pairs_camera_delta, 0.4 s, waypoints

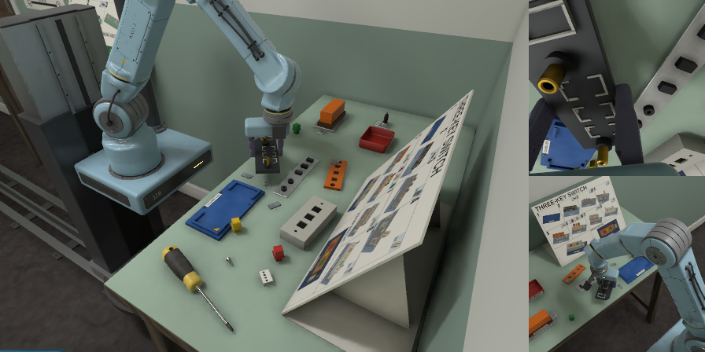R 34 -63 842, 2 80 61, 100 -4 1, 57. Camera 513, -2 -80 -61

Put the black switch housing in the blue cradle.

position x=-28 y=+16 z=-24 rotation rx=-0.6 ry=-24.0 rz=-18.3 grip=-6
